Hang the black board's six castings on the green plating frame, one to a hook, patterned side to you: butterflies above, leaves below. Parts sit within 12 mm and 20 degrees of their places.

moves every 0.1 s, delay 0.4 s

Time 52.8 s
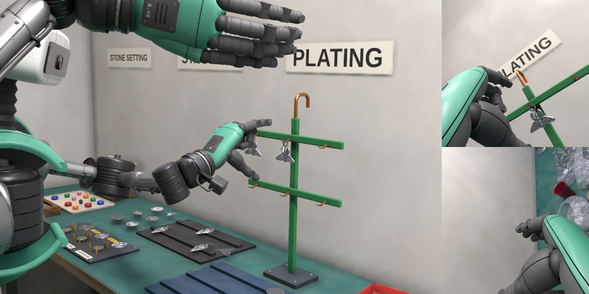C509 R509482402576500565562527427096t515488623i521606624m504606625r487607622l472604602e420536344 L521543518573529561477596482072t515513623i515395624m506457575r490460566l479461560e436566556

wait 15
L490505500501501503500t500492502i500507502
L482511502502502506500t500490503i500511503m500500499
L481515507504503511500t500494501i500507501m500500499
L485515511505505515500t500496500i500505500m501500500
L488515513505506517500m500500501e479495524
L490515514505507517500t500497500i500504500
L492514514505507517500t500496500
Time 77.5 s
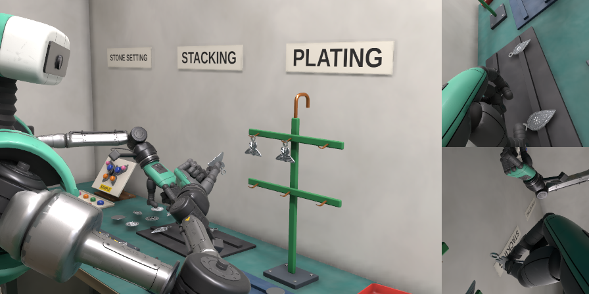C509 R497556546558453567433519571000t515539624i517551626m506545563r489543556l478542551e495575412 L459603608504600504423500564023t517479606i517427607m506456574r490460566l479461560e367550587

R496504504505501518500
R495505504505502518500
R495506503505502518500
R495507503505502518500
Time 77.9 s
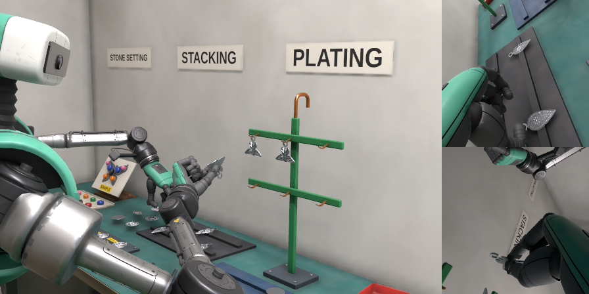C509 R496559548572468561433491574000t515539624i517551626m506545563r489543556l478542551e492581418 L459603608504600504423500564023t517479606i517427607m506456574r490460566l479461560e367550587

R495507503505502518500
R494508503505503518500
R493509503506503518500
R493510502506503518500e486514509
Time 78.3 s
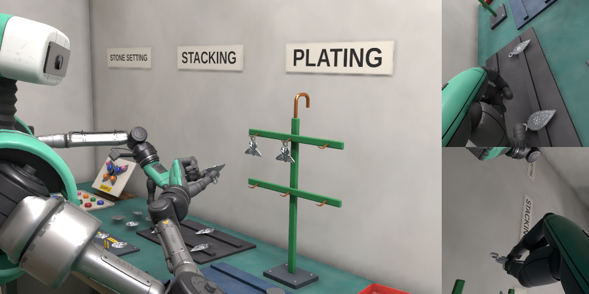C509 R495562549580485558441468574000t515539624i517551626m506545563r489543556l478542551e487587421 L459603608504600504423500564023t517479606i517427607m506456574r490460566l479461560e367550587

R493510502505503519500
R492510502505503519500
R491511501505503518500
R491512501505503518500
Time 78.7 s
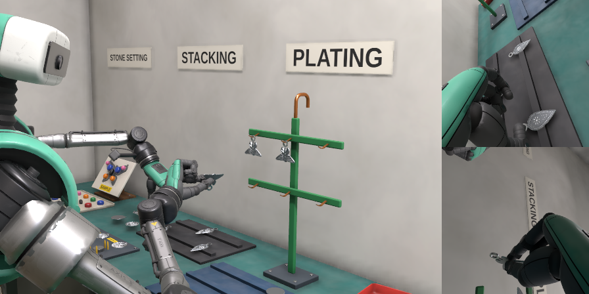C509 R492567551584503554455448572000t515539624i517551626m506545563r489543556l478542551e481594426 L459603608504600504423500564023t517479606i517427607m506456574r490460566l479461560e367550587

R490512501505504518500
R489513501505504518500
R488514500505504518500
R488514499504505518500e480511508
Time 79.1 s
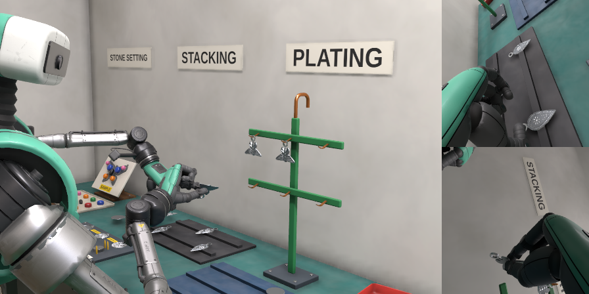C509 R489572551582522552474433570000t515539624i517551626m506545563r489543556l478542551e474600429 L459603608504600504423500564023t517479606i517427607m506456574r490460566l479461560e367550587

R488514499504505518500e480510508
R487515499505505517500e478510507
R486515499505506517500
R484516498504506518500
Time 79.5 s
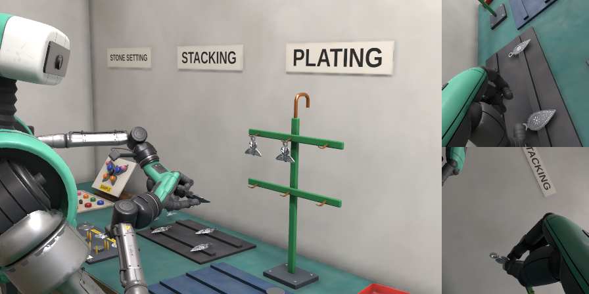C509 R484578552577539550495425566000t515539624i517551626m506545563r489543556l478542551e467604432 L459603608504600504423500564023t517479606i517427607m506456574r490460566l479461560e367550587

R484516497504507518500
R483517496504507517500e487503506
R483517496503507517500e499498506
R485515496503507515500e503497506
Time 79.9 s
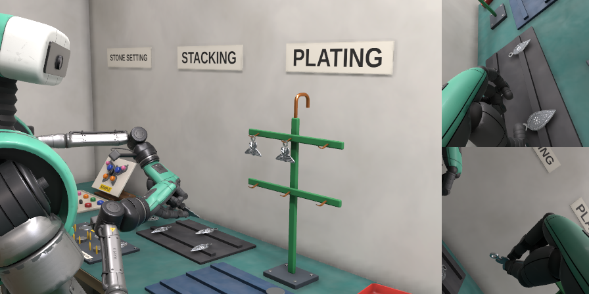C509 R479585551569555548520422560000t515539624i517551626m506545563r489543556l478542551e457609435 L459603608504600504423500564023t517479606i517427607m506456574r490460566l479461560e367550587

R487512497503506512500e501498505
R492507498501503507500e501499503
R497502499
hold
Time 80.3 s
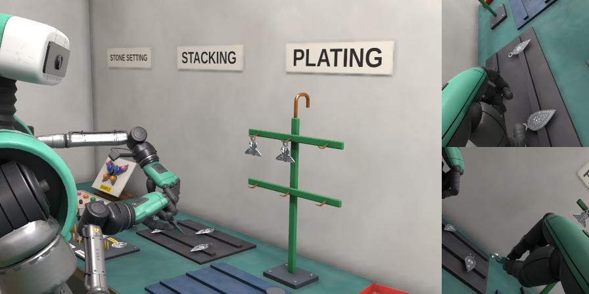C509 R470594549556570544549429551000t515539624i517551626m506545563r489543556l478542551e451610438 L459603608504600504423500564023t517479606i517427607m506456574r490460566l479461560e367550587

hold
R495508502e505498500
R490518504e509496501
R489524504e511496501
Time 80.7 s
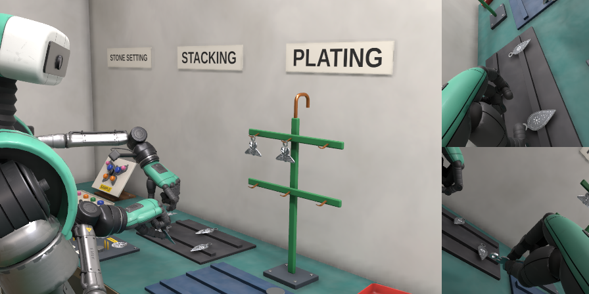C509 R467597549551574543557433548000t515539624i517551626m506545563r489543556l478542551e451610439 L459603608504600504423500564023t517479606i517427607m506456574r490460566l479461560e367550587

R491524503e509496502
R494520502e505498500
R496515501
R497510499
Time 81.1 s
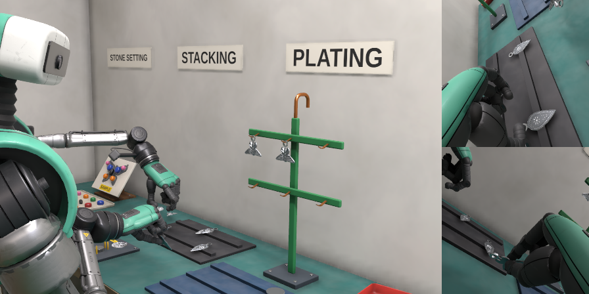C509 R464604550551574543556433548000t515539624i517551626m506545563r489543556l478542551e454608439 L459603608504600504423500564023t517479606i517427607m506456574r490460566l479461560e367550587

R497506498
R497504498
R497503498
R498503498
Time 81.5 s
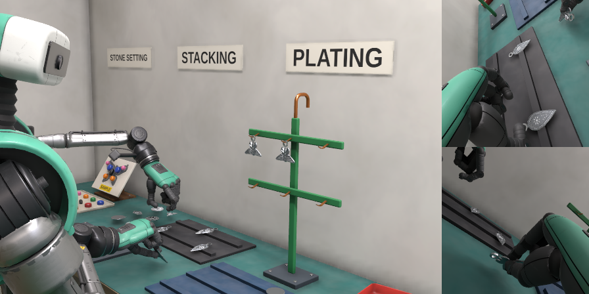C509 R462610550551574543556433548000t515539624i517551626m506545563r489543556l478542551e455608439 L459603608504600504423500564023t517479606i517427607m506456574r490460566l479461560e367550587

R498504498t501510497i501492498
Rt500503499i500498499
R500500499t501500500i500501500
R498498497t501499500
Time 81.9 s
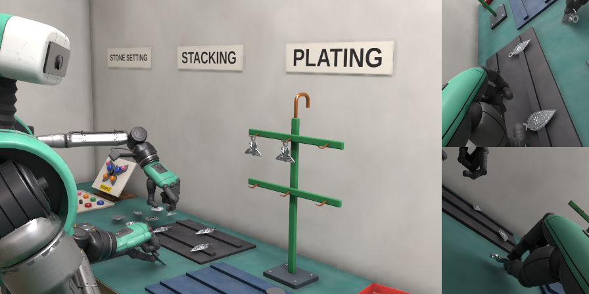C509 R461612550551574543556433548000t515539624i517551626m506545563r489543556l478542551e455609438 L459603608504600504423500564023t517479606i517427607m506456574r490460566l479461560e367550587

R494497495t501500500i500503501
R491496493t501499500i499505501
R489495491t501496499i498513501m500500502r500499501l500499501
R488494490t500493499i498513500m500499506r500499502l500499504
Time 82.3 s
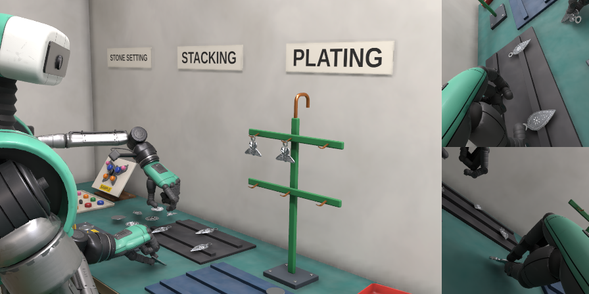C509 R461613549551574543557433548000t514536625i517551625m506545563r489543556l478542551e454609438 L459603608504600504423500564023t517479606i517427607m506456574r490460566l479461560e367550587

R489491490t500500499i500502499m500498505r500498506l500499503
R491484492t500497500i500502499m500498504r500500505l501498503e501500501
R492480494t500494501i500504500m500500502r500499503l501498503e504497505
R495486497t500495501i499506500m500500502r500500502l501499503e515491509
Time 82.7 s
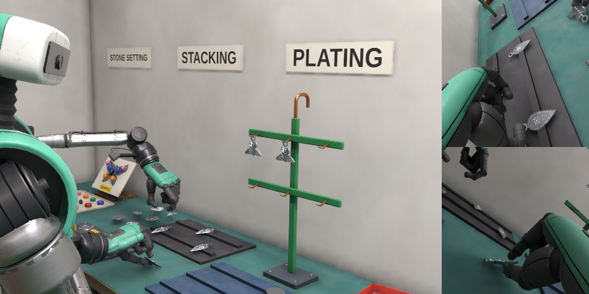C509 R457611546551574543557433548003t515534624i516558627m506545564r490542556l478541552e453610436 L459603608504600504423500564023t517479606i517427607m506456574r490460566l479461560e367550587

Rt500498500m500500502r500500502e527483512
Rm500500502r500500502l501500502e532479514
Rm500500502r500500502e531476515
Rm500500502r500500502l500500502e529474516
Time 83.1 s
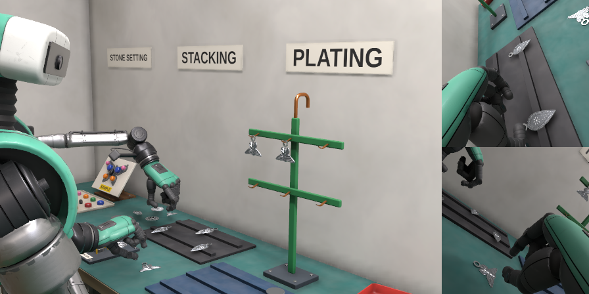C509 R453604543551574544556433548012t515527625i515564626m506543570r490541562l478539557e455609438 L459603608504600504423500564023t517479606i517427607m506456574r490460566l479461560e367550587

Rm500500502e526472517
R500500499r500499501e523471517
Rm500501501e521469516
Re518468517
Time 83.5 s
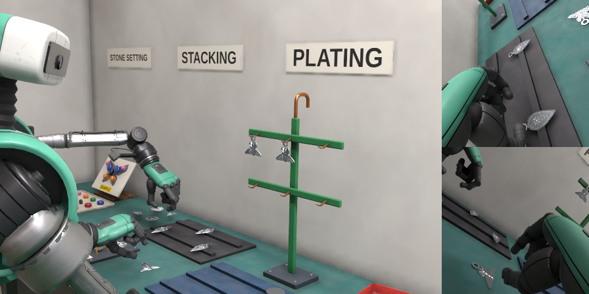C509 R453604543551574544556432548012t515528624i515566626m507543572r490541565l479538559e468599444 L459603608504600504423500564023t517479606i517427607m506456574r490460566l479461560e367550587

R499497500t500497500i500502499e514470516
R498486499i500503499e507483509
R498474498i500503500e504491504
R498473498
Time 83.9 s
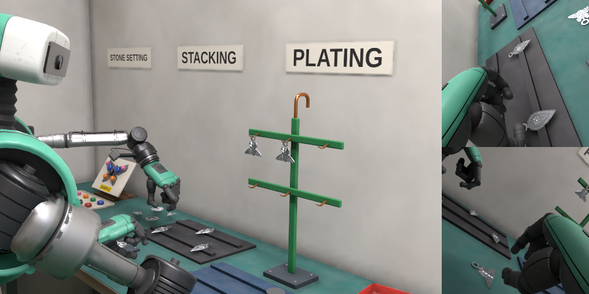C509 R453604542551574544556432548012t515528624i515566626m507544574r490540566l478539560e477586452 L459603608504600504423500564023t517479606i517427607m506456574r490460566l479461560e367550587

R499479499e500499501
R500488500e499503499
hold
R500499500500500500500
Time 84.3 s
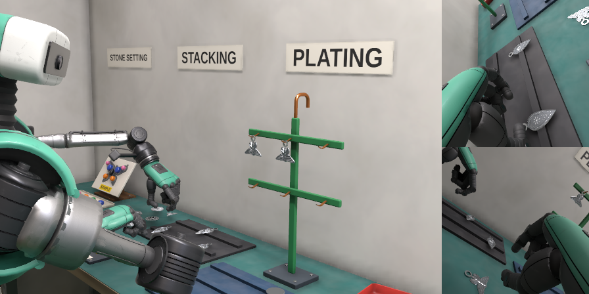C509 R452596542551574543557433548017t515525624i515569625m507544574r490540566l478539560e479580455 L459603608504600504423500564023t517479606i517427607m506456574r490460566l479461560e367551587

hold
hold
R500500500t500496501i500505501
Rt500485502i499517502
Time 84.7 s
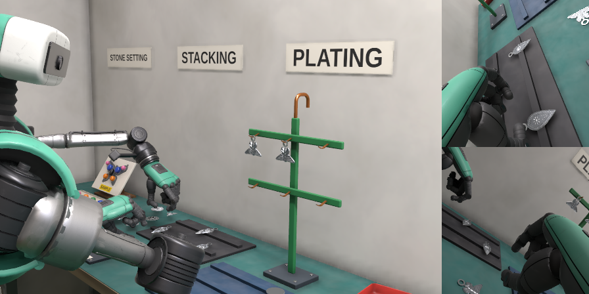C509 R452593542551574543557433548017t515525624i515570625m507544574r490540566l478539560e479581455 L459603608504600504423500564023t517479606i517427607m506456574r490460566l479461560e367551587

Rt500473501i500527500
Rt500469498i500526498
Rt500478497i501519496
hold
hold
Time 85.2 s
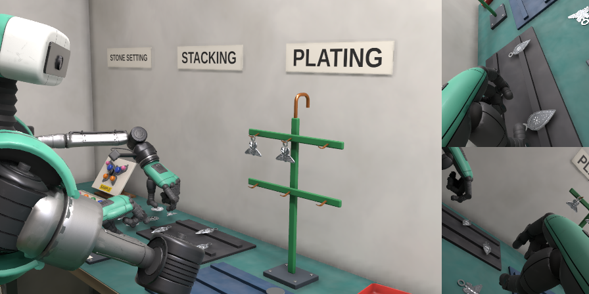C509 R452593542551574543557433548041t515510626i514587627m507544574r490540566l478539560e479581455 L459603608504600504423500564023t517479606i517427607m506456574r490460566l479461560e367551587

Ri500501500
hold
hold
R502502504495496500500t500502501i500497501e501504494
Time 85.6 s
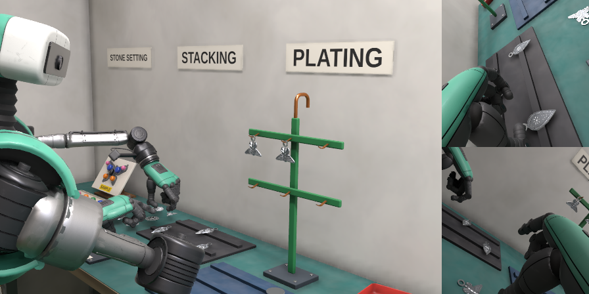C509 R452593542551574543557433548071t515489623i515606623m507544574r490540566l478539560e479581455 L459603608504600504423500564023t517479606i517427607m506456574r490460566l479461560e367551587

R504504507490491500500t500507501i500493502e502506490
R504505507488488500500t500509501i500491501e506502489
R503505506488487500500t500507502i500494502r500500499l501501499e510495491
R503505506488487500500t500500501i500498500r500500501l501500500
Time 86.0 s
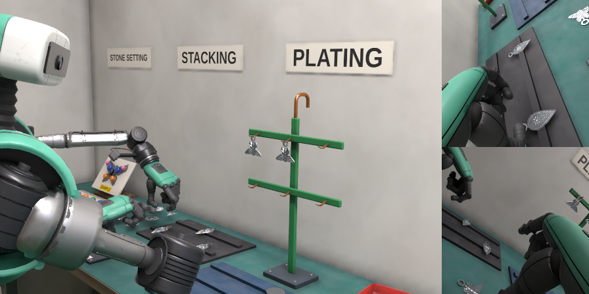C509 R452594543550575542556434551071t515489623i515605624m507544574r490540566l478539560e479581454 L459603608504600504423500564023t517479606i517427607m506456574r490460566l479461560e367550587

R503505505488486501500t500503500i500494500r500500501
R503504504488486501500t500506499i500492499
R503504504488486502500t500507499i500495498
R503505504489486502500t500506495i500495491
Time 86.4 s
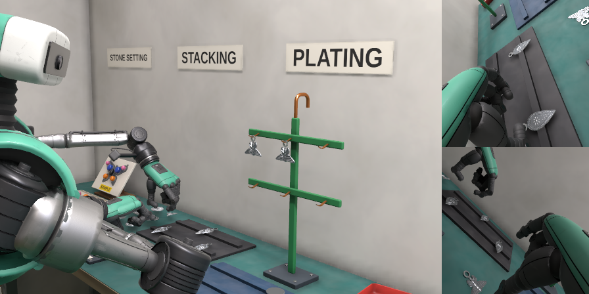C509 R454596545543583536544446571059t515497625i515598626m507544574r490540566l479539559e482580450 L459603608504600504423500564023t517479606i517427607m506456574r490460566l479461560e367550587

R502505504489485502500t500508489
R502505504489485502500t500504493i500496492
R503504504490485503500t500504492i500496492e509486496
R503505504491485504500t500505492i500495493
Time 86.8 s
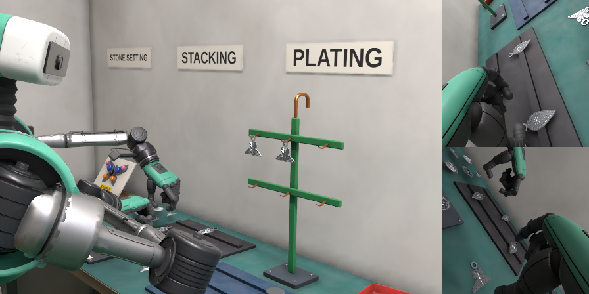C509 R455599547535589529528461587046t515504624i515587623m507544574r490540566l479539560e487576447 L459603608504600504423500564023t517479606i517427607m506456574r490460566l479461560e367550587

R503505504491485504500t500504498i500498501r500500499
R502505503491484503500t500506497i500496500m500500498r500500497l500501498
R502505503491484504500t500501499i500500499m499500500r500500499l500501500
R502505504491484504500t500501499i500498498l500500499
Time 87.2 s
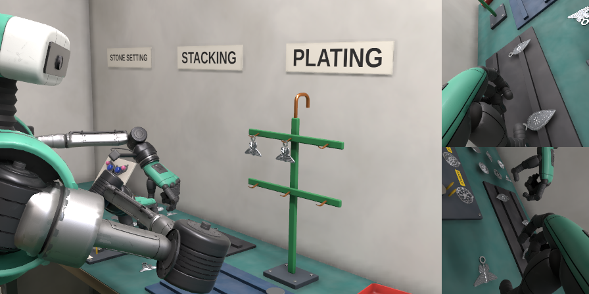C509 R455601549526594522509476597035t515512612i515581612m507544574r490540566l479539560e490571445 L459603608504600504423500564023t517479606i517427607m506456574r490460566l479461560e367551587

R502506504492484505500t500503500i500497499m500500498r500501498l500500498
R502506503493484505500t500505500i501494499r500500497
R502506503493484505500m501500497r500500497l501501497
R502506503493484506500t500502499i500498499m500500497r500500497
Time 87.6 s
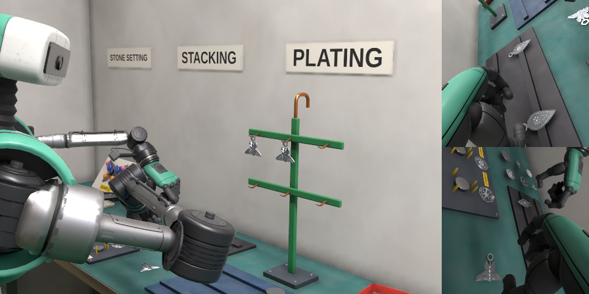C509 R456603550518597514489487599031t515516610i515579612m506544573r490540565l479539559e492568445 L459603608504600504423500564023t517479606i517427607m506456574r490460566l479461560e367551587

R502507503494484506500i500499499m500500497r500500497l501501498
R501509503495486505500t501496497i500504497m500500504r500500502l500500502
R501510502496489505500t501495497i500505497
R500506501498494503500r500500503
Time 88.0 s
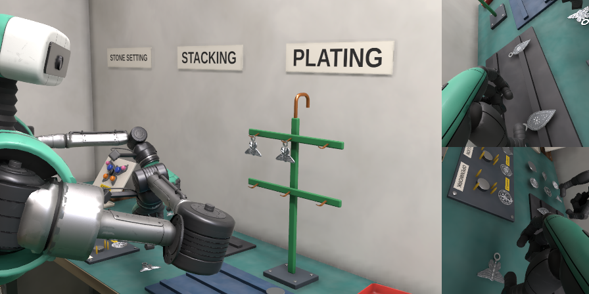C509 R457606551507600505464497593023t515520610i516573610m506544570r490540561l479540556e491565448 L459603608504600504423500564023t517479606i517427607m506456574r490460566l479461560e367551587

R500502500r500500502l500500502
Ri500501500r500500502
R500500500500500500500r500500502
R500500500l500499501
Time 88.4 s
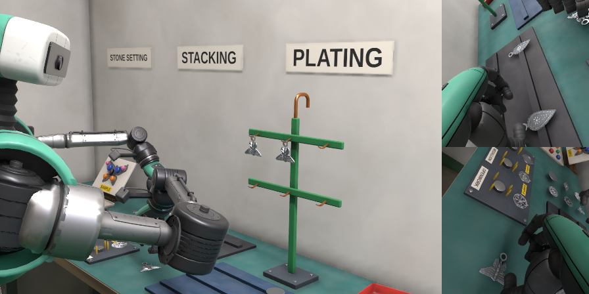C509 R457610552500600500450500586030t516516607i516577607m506544574r490540563l479540557e489567451 L459603608504600504423500564023t517479606i517427607m506456574r490460566l479461560e367551587

hold
hold
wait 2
R501500499
hold
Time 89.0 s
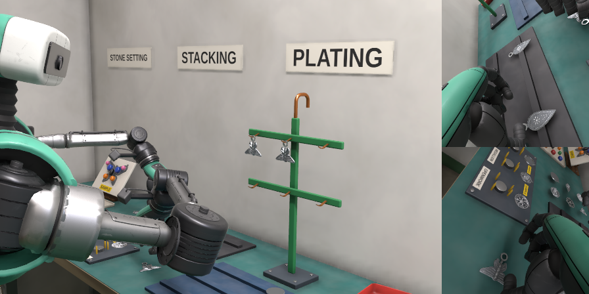C509 R457610552500600500449500586030t516516607i516578607m506544574r490540566l478539560e489567451 L459603608504600504423500564023t517479606i517427607m506456574r490460566l479461560e367551587

R500500500
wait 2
R499507498500501500500e501499498
R499514496499502500500
R499519496
R499520498500501499500
R500516499
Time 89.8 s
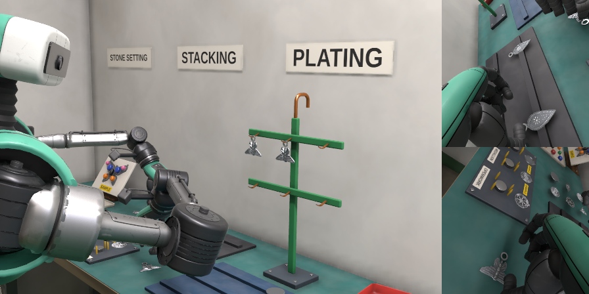C509 R457610552500600500449500586030t516516607i516578607m506544574r490540566l478539560e489567450 L459603608504600504423500564023t517479606i517427607m506456574r490460566l479461560e367550587

R500511499
R499506500
hold
hold
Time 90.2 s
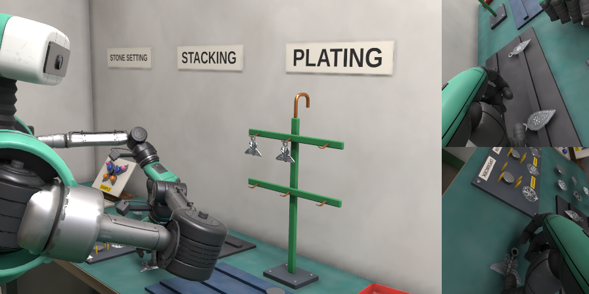C509 R457618551500600499451501587030t516516607i516578607m506544574r490540566l478539560e488570449 L459603608504600504423500564023t517479606i517427607m506456574r490460566l479461560e367550587

R500502500
Ri500500501
R500499500
R501497501
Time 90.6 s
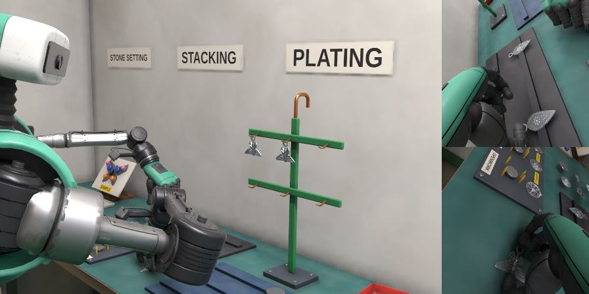C509 R457620551501600500452501587030t516516607i516578607m506544574r490540566l478539560e488571449 L459603608504600504423500564023t517479606i517427607m506456574r490460566l479461560e367550587

hold
R501499501
R500501500
R500502500
hold
R500501500
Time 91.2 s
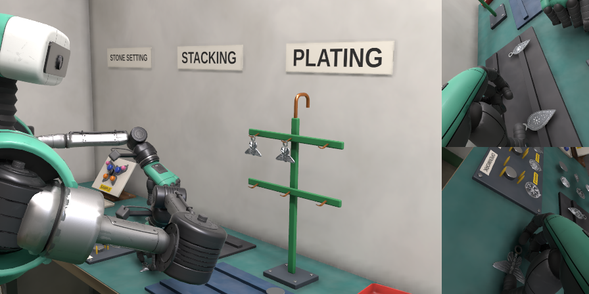C509 R457620551501600500451501587030t516516607i516578608m506544574r490540566l478539560e488571450 L459603608504600504423500564023t517479606i517427607m506456574r490460566l479461560e367550587

Rt500502500i500497500
Rt500505499i500495500
hold
Rt501505500i501495501
Rt501504499i501496499r500500499l501500499
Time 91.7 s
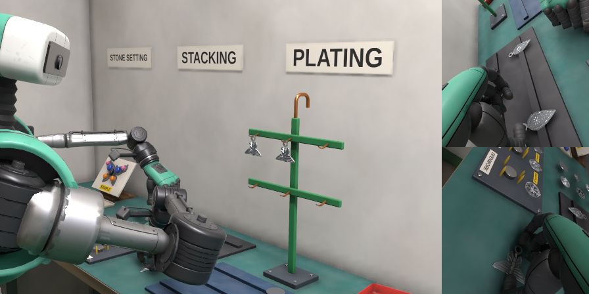C509 R457620551500600500451500587030t516516607i516577607m506544574r490540566l478539560e488571450 L459603608504600504423500564023t517479606i517427607m506456574r490460566l479461560e367550587

Rt500504499m500500498r500500498l501500498
hold
Rt500505499i500496499m500500497r500501498l500501498
R500500500
R500499500t500506499i500494499m500500498r500501498l500500498
R500497500t501507498i501493499m500500498r500500498
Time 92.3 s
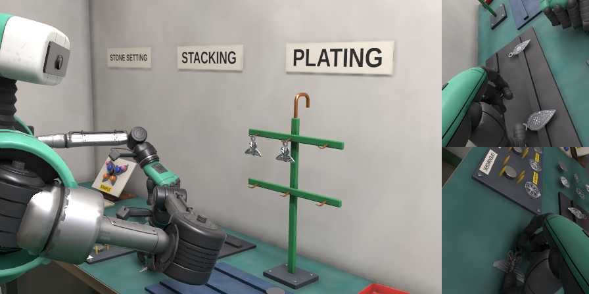C509 R457620551500600500451500587026t516518607i517575607m506544573r490540565l479539559e488571450 L459603608504600504423500564023t517479606i517427607m506456574r490460566l479461560e367550587

R500495500
R500493500t500509498i501492498m500500498r500500498l500501499
R500490499t500509498i501491497l500501499
R500487499
R500483500t502510497i502489496m500500499r500501499l500500499
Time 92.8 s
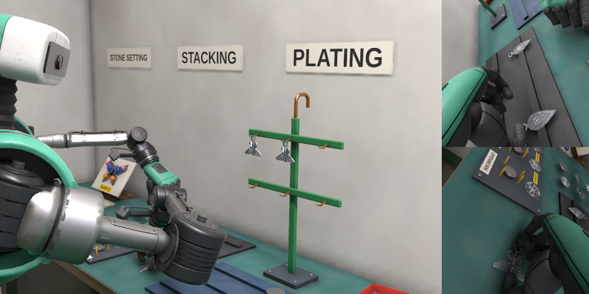C509 R457620551501600500451501587026t516518607i516575608m507544570r490541562l479540556e488571450 L459603608504600504423500564023t517479606i517427607m506456574r490460566l479461560e367550587

R500480500
R499486500t501511497i502488496m500500498r500501499
R500495500
Rt500513496i502487495r499500498l500501499
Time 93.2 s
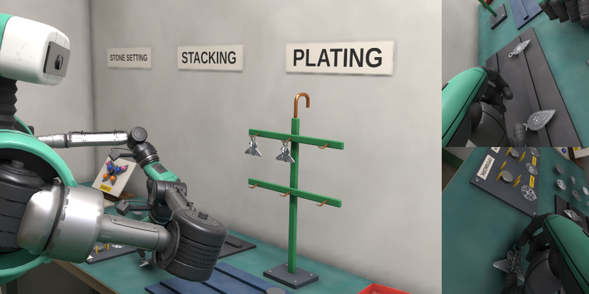C509 R457615551501600500451501587026t516519607i516575608m507544568r490541560l478540555e489568450 L459603608504600504423500564023t517479606i517427607m506456574r490460566l479461560e367550587

hold
R500499500t501514496i502485495m500500499l501501499
R499495500
R500491500t502515495i503484494m500501498r500501499l500500499
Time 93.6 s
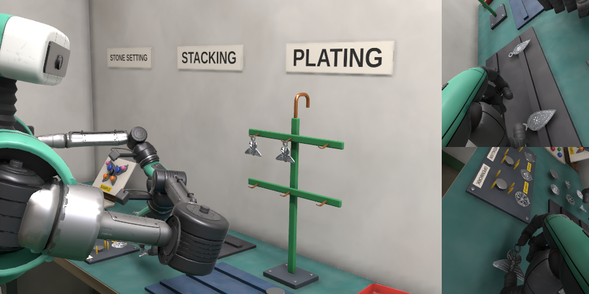C509 R457610551501600500451501587026t516519607i516575608m507544566r490542559l478540554e489567450 L459603608504600504423500564023t517479606i517427607m506456574r490460566l479461560e367550587

R500489500
R500489499t502517495i503483493r500501499l500500499
R501485498e504490499
R504479497500501500500
